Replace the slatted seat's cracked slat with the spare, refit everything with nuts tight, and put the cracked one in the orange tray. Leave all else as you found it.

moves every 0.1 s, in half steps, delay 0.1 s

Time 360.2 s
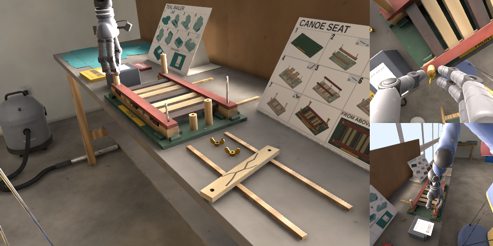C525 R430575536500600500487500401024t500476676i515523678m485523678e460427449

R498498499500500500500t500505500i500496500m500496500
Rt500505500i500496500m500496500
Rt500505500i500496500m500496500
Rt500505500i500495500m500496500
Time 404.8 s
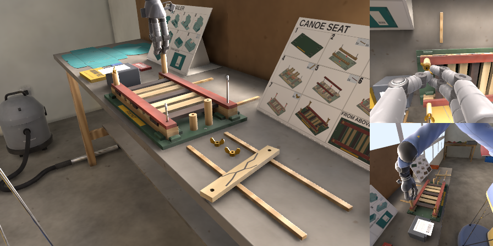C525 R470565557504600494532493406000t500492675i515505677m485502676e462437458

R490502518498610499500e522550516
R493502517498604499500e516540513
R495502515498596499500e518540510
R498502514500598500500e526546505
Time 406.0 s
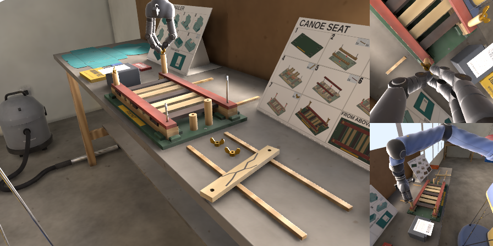C525 R472565565493600501406493533000t500492675i515505677m485502676e479464457

R515502496500604500500e527538479
R514500493500602500500
R511500490500600500500
R509500489498600499500
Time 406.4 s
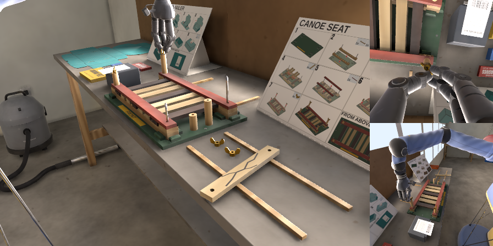C525 R476565564496600506461492592000t500492675i515505677m485502676e485472451

R507500488498596499500e513524490
R504500486498592499500e507504490
R502500486501588498500e505496489
R499500487501586498500e498484495
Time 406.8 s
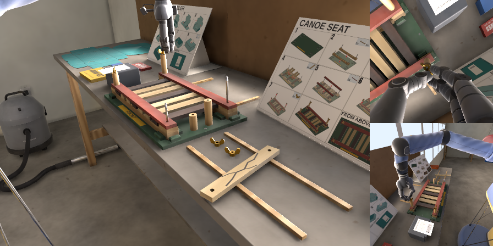C525 R478565562500600507518493598000t500492675i515505677m485502676e487474449

R497500486498586499500e495486502
R493500486498586499500e485462504
R491500490500580500500e476440505
R492500492500554500500e478450506
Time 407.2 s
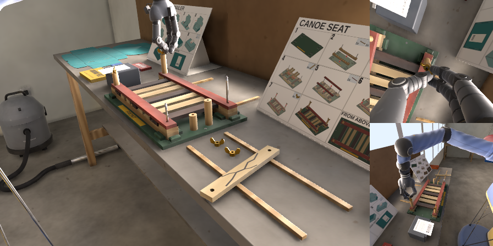C525 R478565559505600505576493564000t500492675i515505677m485502676e484465447

hold
Rt500511495m500492496
Rt500513494i500483491m500491495
Rt500510495i500486493m500493496
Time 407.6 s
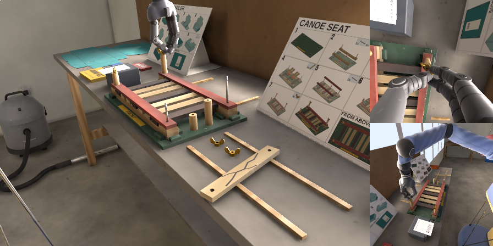C525 R477565558505600505582493557000t500492675i515505677m485501676e483462448

Rt500504499i500495498m500497499
Rt500499500i500501500m500501500e493490506
Rt500498500i500502500m500502500e489482506
Rt500497500i500503500m500503500
Rt500495500i500504500m500504500e493492506
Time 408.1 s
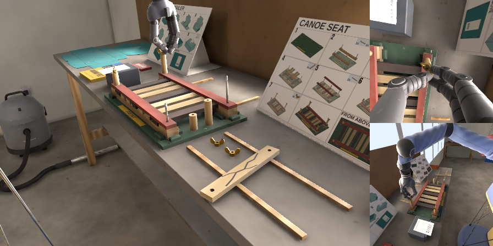C525 R477566558505600505582493557000t500491675i515507678m485503676e482459448

R497500503500496500500t500485501i500513500m500514501
R491500505497476501500t500477501i500517499m500521501
R487502505497450503500t500472501i500521500m500522501
R484500506497434503500t500483501i500514501m500516501
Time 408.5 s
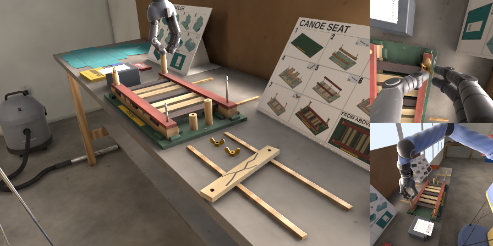C525 R477566558504600504578494562016t500478675i515518677m485515677e481457448

R484502506495426502500t500496501m500509501e480484522
R483502508492422503500t500504501e469478530
R483500508493420501500e473488532
R489500506496412500500m500501500
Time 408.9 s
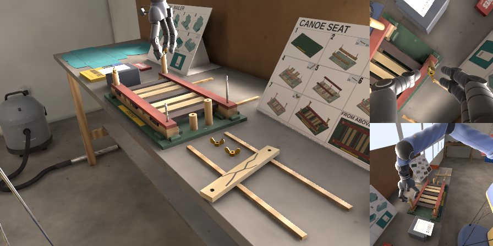C525 R474567560500600501531499595044t500465677i515532678m485531678e475453454

R497500501499402502500
R498498499499394502500e476470509
R496498498500392500500
R495496502502392501500e469462511
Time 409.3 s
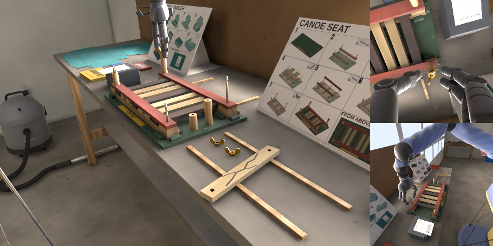C525 R473567560500600499470500595043t500466677i515532678m485532678e472449455

R497496501502392501500
R498498499500394500500
R497500501500392500500e465468515
R497498501502392501500
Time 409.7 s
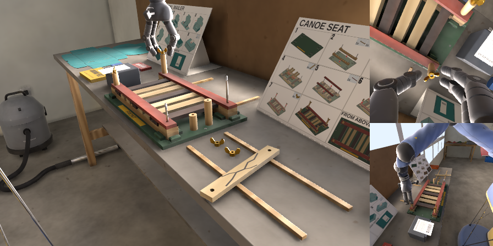C525 R473567560500600499407500538043t500466677i515532678m485532678e463438457

R497496501502394501500e461466514
R498496499502394501500
R497496501500400500500
R496498500500432500500
